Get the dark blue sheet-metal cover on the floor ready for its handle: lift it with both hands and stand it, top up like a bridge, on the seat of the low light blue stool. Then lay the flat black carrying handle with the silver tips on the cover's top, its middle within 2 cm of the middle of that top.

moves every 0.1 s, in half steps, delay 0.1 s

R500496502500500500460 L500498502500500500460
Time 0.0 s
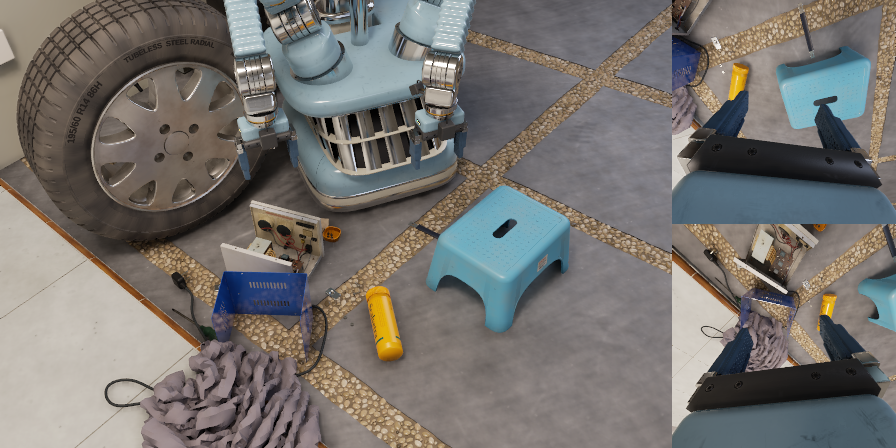C545 R447728524500600500595500532094e435628593 L537743544500600500595500532094e559640608

R493506497500500500460 L489504494498500500460
R482520491500500500460 L469516485496502501460
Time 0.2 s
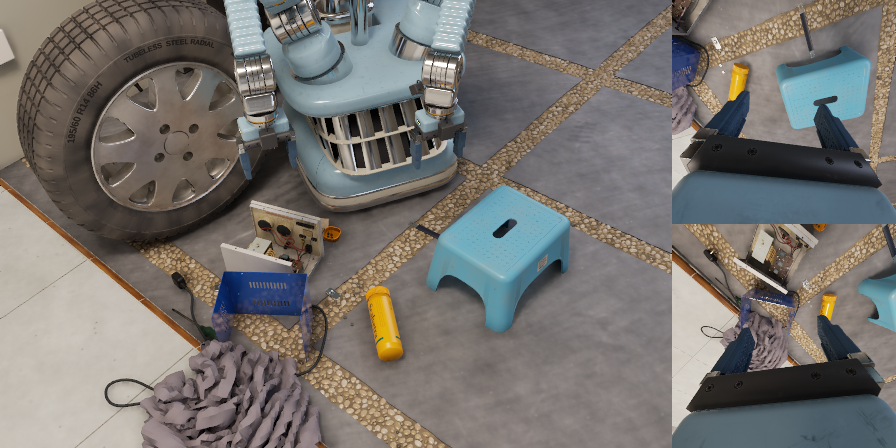C545 R447728524500600500595500532081e435628593 L537743544500600500595500532084e559640608

R468542481500502500472 L444530469487506504469
R455558474500506500500 L423540457475510507500
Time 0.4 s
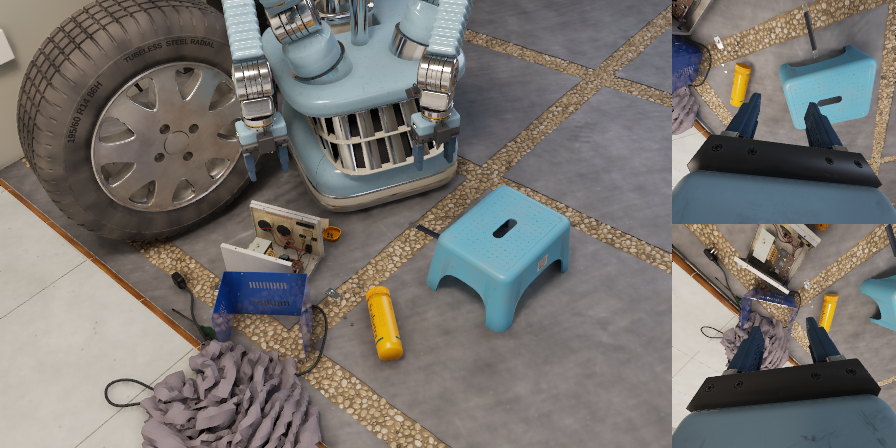C545 R444730523500600500595499532052e435629592 L534745542500600499595501531055e557641606

R448572469498512500500 L414546450465512508500
R441578466498516500500 L409548447461514509500
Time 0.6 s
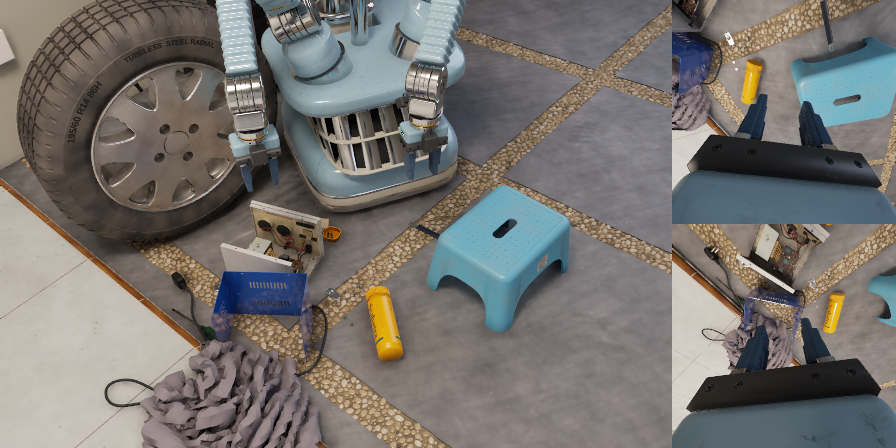C545 R440737520501600501596499529046e434632588 L526749538497599490596505527046e554643604

R441582466498518502500 L407550446459514511500
R439582466500520502500 L407550446457516512500
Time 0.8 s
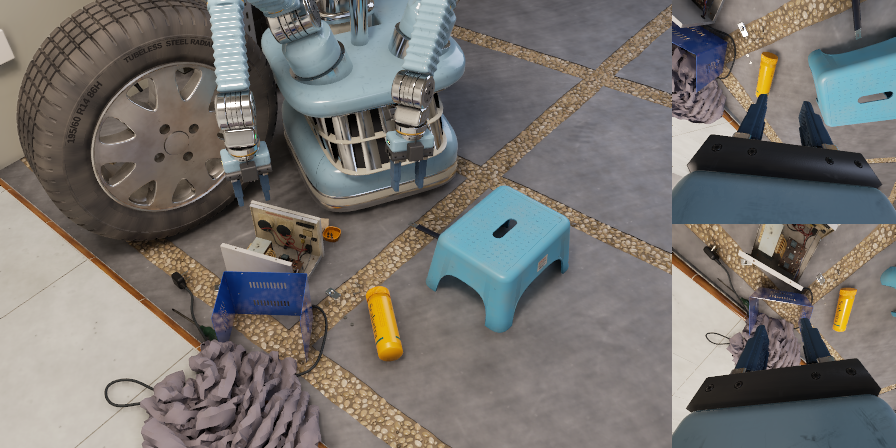C545 R434745517500600500597499524046e433637583 L518754532494597478597511522046e549645603

R443580467498520502500 L409552447457516512500
R441582468498520500500 L410552449457516512500
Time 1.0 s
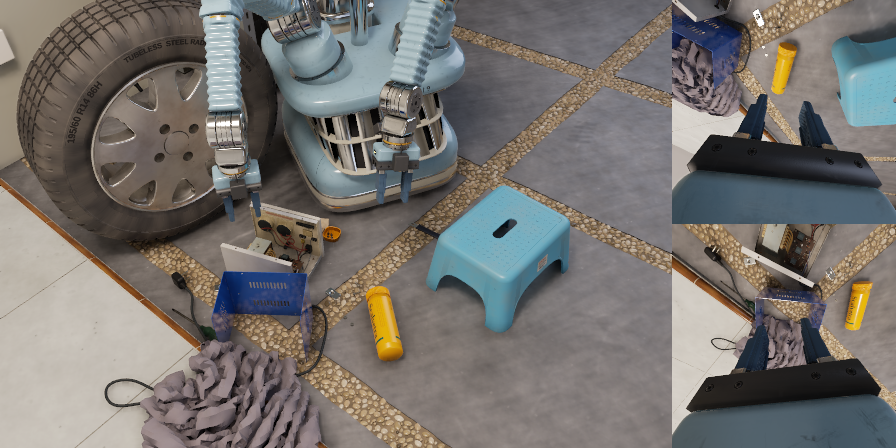C545 R429753514500600501598500517046e432642577 L509760527489593465597517515046e543649601

R445584467498520500500 L412554449457514512500
R445584467498520500500 L416554448457514510500
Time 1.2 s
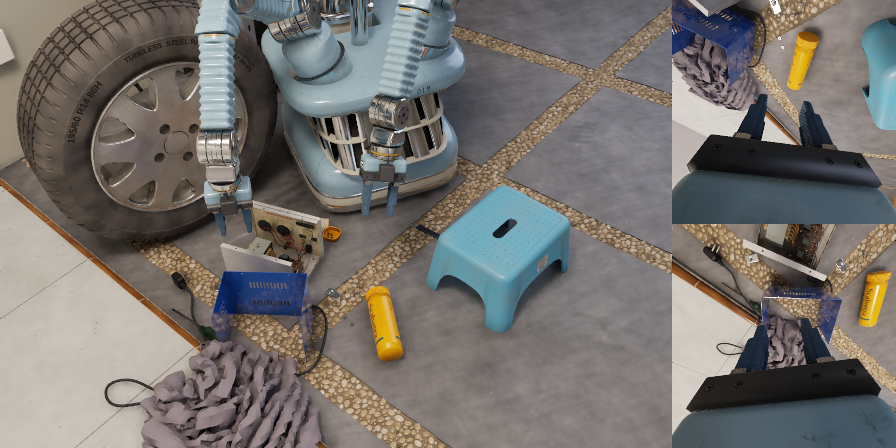C545 R424759511500600500599500513046e430649573 L502764524485589457597521509046e534653599

R448584469498520500500 L418556450457514510500
R448588471496520501500 L419558447457516510500
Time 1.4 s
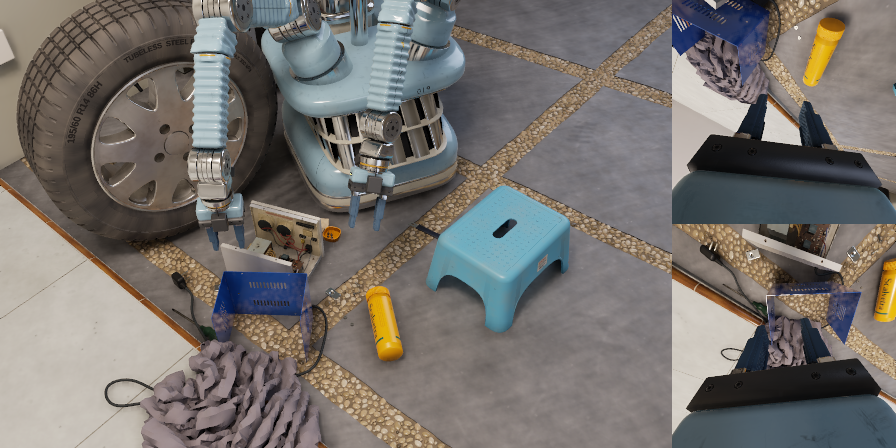C545 R419767508500600500600500506046e428656568 L494769519480582447597525502046e524660599

R455588474498518500500 L426562448459514509500
R464584478498514500500 L432566449461514509500
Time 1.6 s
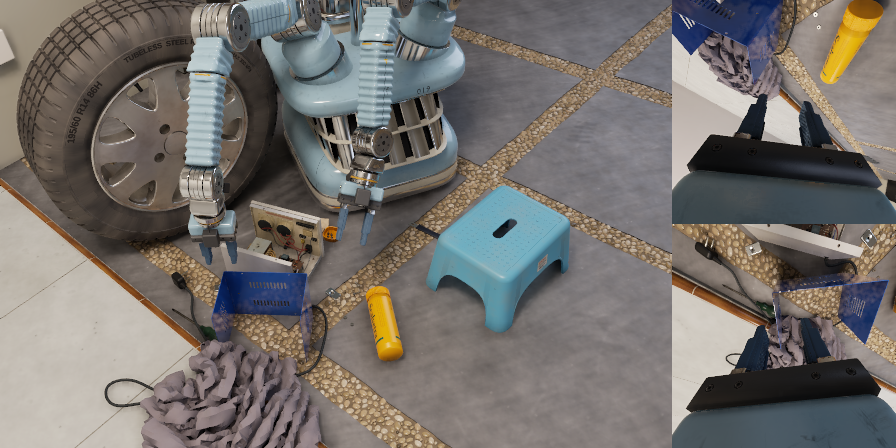C545 R413779505500600500600500498046e426665565 L485777512473571435595529491046e513669599

R475572484498510500500 L444560459469510508500
R486554490 L460550469480506504500
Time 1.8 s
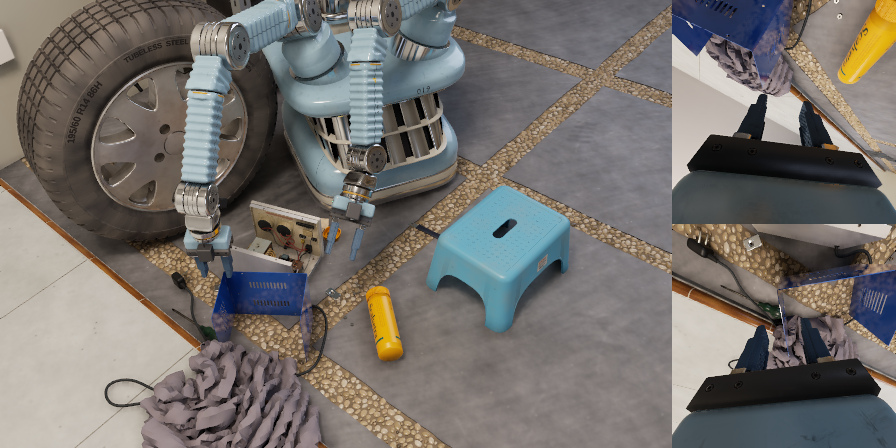C545 R409787502500600500600500493046e425673562 L478784508468563429594530484046e506681600

R495530495 L476530482490502502500
R498512498 L490512492
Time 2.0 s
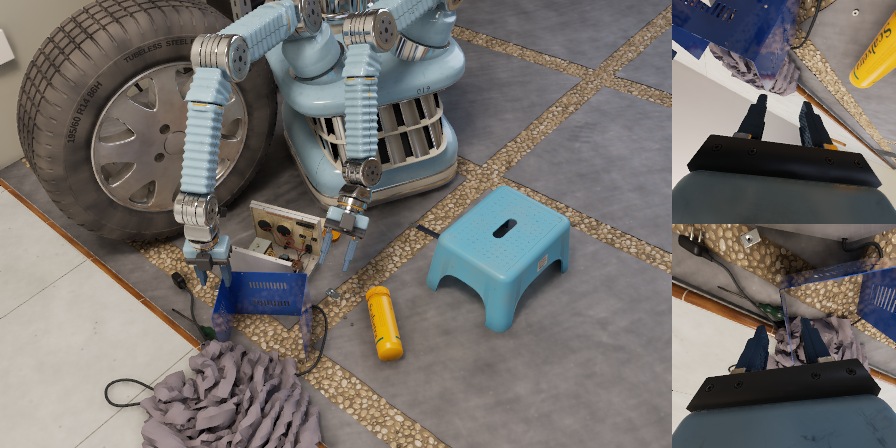C545 R408792502500600499600500492046e424679560 L475788505467559426594530481046e503691600

hold
hold
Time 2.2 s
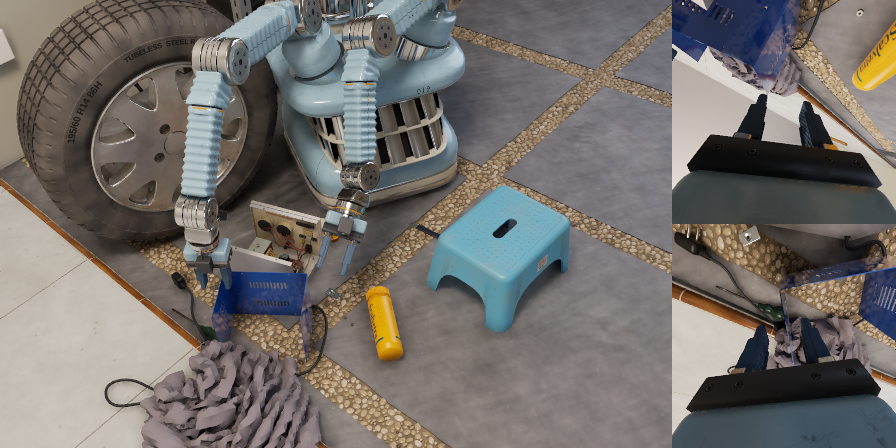C545 R408793502500600499600500492046e424681560 L474790505466558426594530481046e503695600

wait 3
R502492502 L502496500
R502490502 L502494500
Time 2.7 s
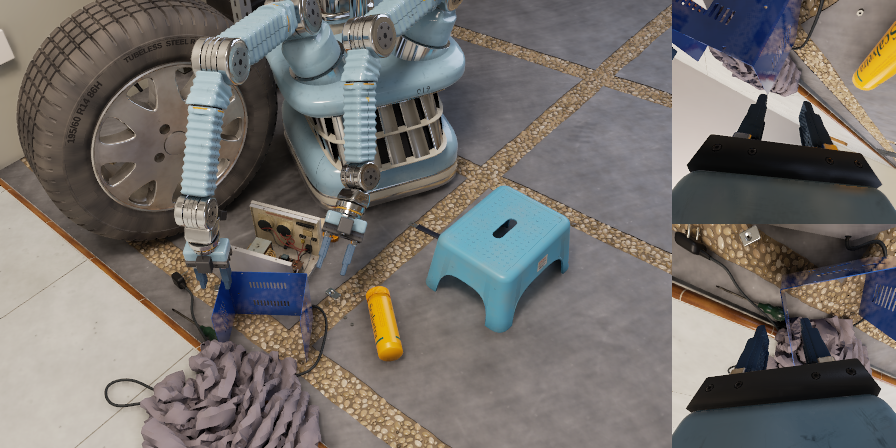C545 R408793502500600499600500492046e424681560 L474790505466558426594530481046e502695600

hold
L500494500
